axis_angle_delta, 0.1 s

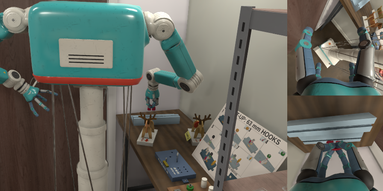R 416 -298 886, 26 -1 -97, 65 74 17, 4, tips 0 -7 121, 8 0 122, 0 11 122, -11 0 122. L 254 267 944, 23 -68 -70, 25 -66 71, 126, tips 0 73 123, 73 0 123, 0 -73 123, -73 0 123. Base. Camera -1166 -149 1519, 94 -6 -34, -5 -100 4

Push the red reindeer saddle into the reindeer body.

right position: -4.4 0.8 2.0; rotation: 0.28 -0.45 -0.85 4.1; gripper: 0.0; thumb: 0.0 2.7 -2.4; index: -3.8 0.0 -4.1; middle: 0.0 -3.8 -4.0; ring: 3.8 0.0 -3.8
left position: 0.0 0.0 0.0; rotation: 0.24 0.92 0.31 0.1
base: 0.0 0.0 0.0
